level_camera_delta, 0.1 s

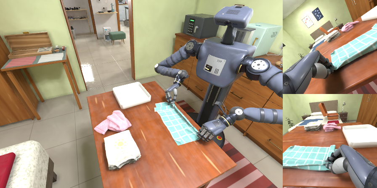R 219 635 751, 9 76 -64, -99 0 -14, 0, tips 15 39 124, 22 51 126, 2 47 126, -13 47 122, -28 48 109. L 332 653 481, -36 93 -4, 87 35 36, 0, tips 13 -42 124, 22 -53 126, 3 -48 124, -12 -47 122, -28 -49 109. Base. Camera 679, 0 60 80, 100 0 0

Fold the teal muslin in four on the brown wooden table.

R502500501500500500500t505536481i497477489m503490493r500500500l500500500 L502501501500500500500t507463480i497524489m501509495r500500500 B500500500
